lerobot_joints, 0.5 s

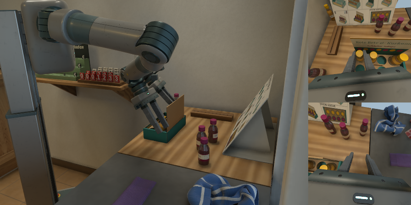R joints 83 52 -128 140 -147 95 -33, 435 -357 119, 37 -39 -85, -72 -69 0, 50. L joints 81 9 -118 107 24 -58 94, 595 -119 114, 55 -38 -74, -56 -83 0, 27. Torso joints 776. Base. Camera 108 -1287 561, 29 90 -32, 95 -31 -4
{"right_j1.pos": 83.2, "right_j2.pos": 51.7, "right_j3.pos": -127.9, "right_j4.pos": 140.1, "right_j5.pos": -146.5, "right_j6.pos": 94.5, "right_j7.pos": -32.9, "right_grip.pos": 39, "left_j1.pos": 81.3, "left_j2.pos": 9.1, "left_j3.pos": -118.1, "left_j4.pos": 106.8, "left_j5.pos": 24.1, "left_j6.pos": -58.4, "left_j7.pos": 93.6, "left_grip.pos": 21, "t1.pos": 775.5, "forward.pos": 0.0, "left.pos": 0.0, "turn_left.pos": 0.0}

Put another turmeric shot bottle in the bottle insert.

{"right_j1.pos": 83.2, "right_j2.pos": 51.7, "right_j3.pos": -127.9, "right_j4.pos": 140.1, "right_j5.pos": -146.5, "right_j6.pos": 94.6, "right_j7.pos": -32.9, "right_grip.pos": 39, "left_j1.pos": 80.3, "left_j2.pos": 9.0, "left_j3.pos": -118.3, "left_j4.pos": 106.2, "left_j5.pos": 23.2, "left_j6.pos": -58.2, "left_j7.pos": 93.7, "left_grip.pos": 19, "t1.pos": 775.5, "forward.pos": 0.1, "left.pos": 0.1, "turn_left.pos": 0.0}
